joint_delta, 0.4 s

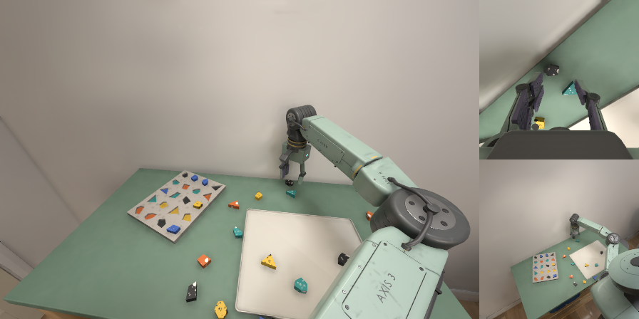R joints 53 102 -82 79 -84 98 -112, 811 -134 63, 7 -6 -100, -64 -77 0, 58. Torso joints 581. Base. Camera 245 10 492, 84 10 -54, 11 -99 0

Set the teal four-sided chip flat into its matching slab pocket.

R552498491430477489413500 B500500500
